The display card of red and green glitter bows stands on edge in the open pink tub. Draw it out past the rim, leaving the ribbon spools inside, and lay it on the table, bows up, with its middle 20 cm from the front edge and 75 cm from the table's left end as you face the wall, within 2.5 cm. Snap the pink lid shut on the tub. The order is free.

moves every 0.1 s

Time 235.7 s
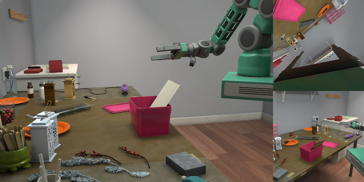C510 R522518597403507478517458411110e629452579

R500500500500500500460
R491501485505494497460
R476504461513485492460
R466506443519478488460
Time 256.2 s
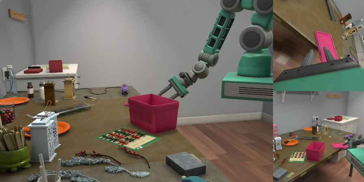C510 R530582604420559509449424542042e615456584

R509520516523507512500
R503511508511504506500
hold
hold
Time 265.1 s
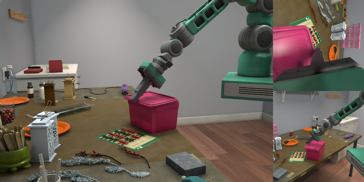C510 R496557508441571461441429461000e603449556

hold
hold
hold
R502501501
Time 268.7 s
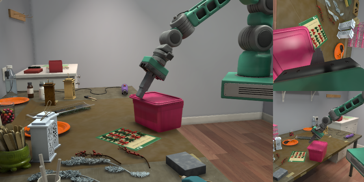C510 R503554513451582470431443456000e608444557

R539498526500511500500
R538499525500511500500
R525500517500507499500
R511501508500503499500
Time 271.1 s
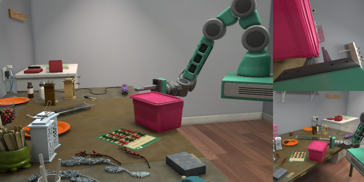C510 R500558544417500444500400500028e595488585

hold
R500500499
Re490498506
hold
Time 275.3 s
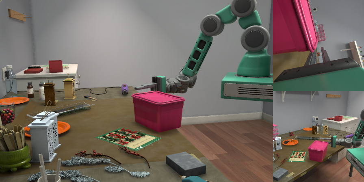C510 R499556548417506445494400497024e593484588

R504471489510502482500
R511476482512503478500
R516480477513504476500
R521484471515504474500
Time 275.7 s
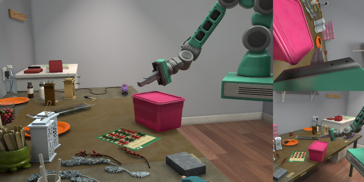C510 R504546541421538452466407483000e607453575

R525491467516504472500
R528500466517505470500
R529509468517506471500
R526520472514506476500
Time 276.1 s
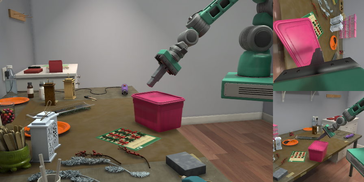C510 R515547528439573469434432469000e624437564

R522526476510504483500
R514521485506502490500
hold
hold
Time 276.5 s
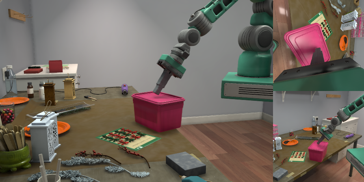C510 R519554523448582477425443466000e622436560

R500500500
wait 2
R501504500
R501507501
R502510501
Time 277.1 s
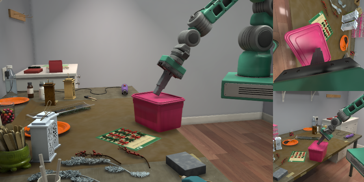C510 R520555523448582476425443466000e621437560

R501509501
R503511501
R503515502
R504518502
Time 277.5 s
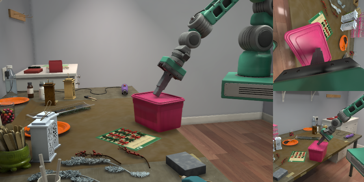C510 R519556523446581476426441467000e620437560

R504522503501501498500
R505525503
R506527504
R506528504
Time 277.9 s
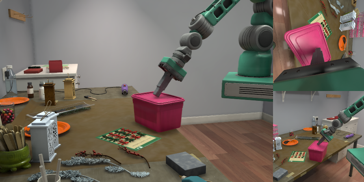C510 R519556523444579475428439467000e620437560

hold
hold
R504517502
R502507501
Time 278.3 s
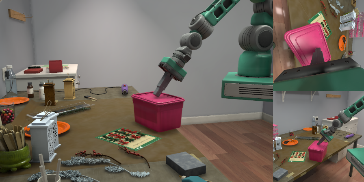C510 R519556523445580475427440467000e621437560

R498505498
R495504495
R492504492
R492504491
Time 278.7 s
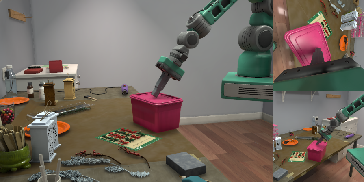C510 R517556521447582477425442467000e619437559

R492504491
R492504492
R495504494
hold
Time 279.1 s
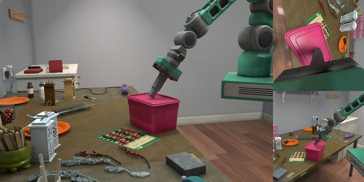C510 R514556518447582477425442467000e616438558

hold
hold
R501496500
R502486500500500499540
R503473500500500500540
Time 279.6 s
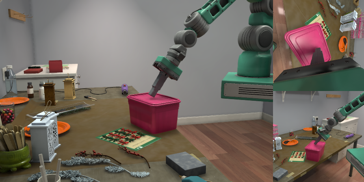C510 R515554518448582477425443467000e617437558

R506465501500500500540
R507461502500500500540
R508459502500500500540
R508460502500500500540
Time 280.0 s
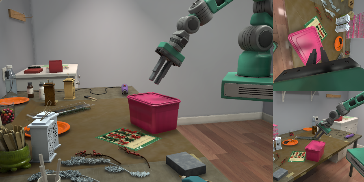C510 R517539519447582477425442467022e627433562

R508462501500500499538
R505475501
R502490500
hold
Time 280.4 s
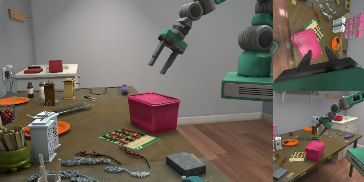C510 R520529519448582477425443467058e634431564

hold
hold
hold
hold
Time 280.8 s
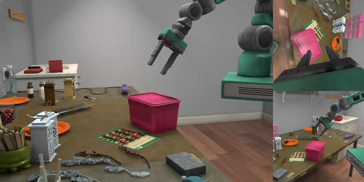C510 R520529519448582477425443467060e633431564

hold
hold
hold
hold
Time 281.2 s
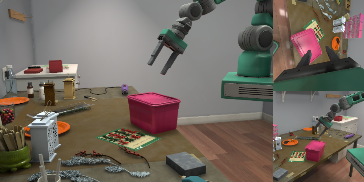C510 R520529519448582477425443467060e633431564

done
